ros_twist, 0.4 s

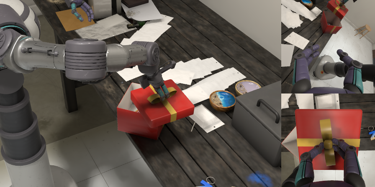R 373 -301 171, 34 2 -94, 5 -100 0, 11, tips 0 -11 96, 8 12 97, -8 11 97. L 308 96 235, 14 -80 -59, -85 -40 34, 34, tips 0 23 96, 8 -22 97, -8 -22 97. Camera -93 -1057 915, 36 68 -64, 89 -47 0

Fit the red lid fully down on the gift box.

right_twist: {linear: {x: -0.014, y: 0.072, z: -0.001}, angular: {x: 0.00, y: 0.00, z: 0.99}}
right_gripper: {position: 0.000}
right_thumb: {thumb_x: 0.000, thumb_y: 0.000, thumb_z: 0.000}
right_index: {index_x: 0.000, index_y: 0.000, index_z: 0.000}
right_middle: {middle_x: 0.000, middle_y: 0.000, middle_z: 0.000}
left_twist: {linear: {x: 0.000, y: 0.000, z: 0.000}, angular: {x: 0.00, y: 0.00, z: 0.00}}
left_gripper: {position: 0.034}
left_thumb: {thumb_x: 0.000, thumb_y: 0.000, thumb_z: 0.000}
left_index: {index_x: 0.000, index_y: 0.000, index_z: 0.000}
left_middle: {middle_x: 0.000, middle_y: 0.000, middle_z: 0.000}
